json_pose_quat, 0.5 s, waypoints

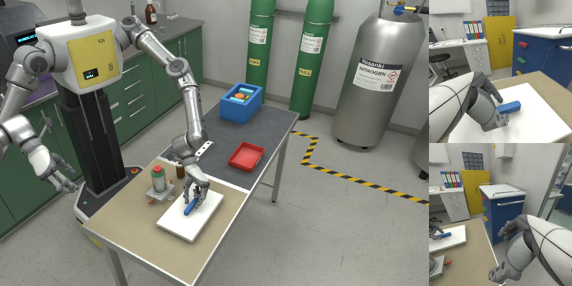R 524 -401 230, 26 46 -85, 87 -50 0, 74, tips 11 6 134, 25 96 136, 7 97 135, -11 44 71. L 793 -109 53, 9 -50 -86, -98 -19 0, 15, tips 15 -28 134, 17 -73 135, 7 -47 81, -11 -43 71. Base. Camera 1361 -662 937, -51 62 -60, 77 64 0
{"right": {"position": [0.524, -0.401, 0.230], "rotation": [0.137, -0.832, -0.482, -0.238], "gripper": 0.074, "thumb": [0.011, 0.006, 0.134], "index": [0.025, 0.096, 0.136], "middle": [0.007, 0.097, 0.135], "ring": [-0.011, 0.044, 0.071]}, "left": {"position": [0.793, -0.109, 0.053], "rotation": [0.169, 0.743, -0.614, 0.203], "gripper": 0.015, "thumb": [0.015, -0.028, 0.134], "index": [0.017, -0.073, 0.135], "middle": [0.007, -0.047, 0.081], "ring": [-0.011, -0.043, 0.071]}, "base": [0.000, 0.000, 0.000]}

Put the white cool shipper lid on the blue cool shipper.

{"right": {"position": [0.523, -0.401, 0.231], "thumb": [0.012, 0.006, 0.134]}, "left": {"position": [0.794, -0.109, 0.046], "rotation": [0.169, 0.744, -0.614, 0.205], "gripper": 0.007, "thumb": [0.016, -0.033, 0.134], "index": [0.017, -0.064, 0.135], "ring": [-0.011, -0.043, 0.072]}}
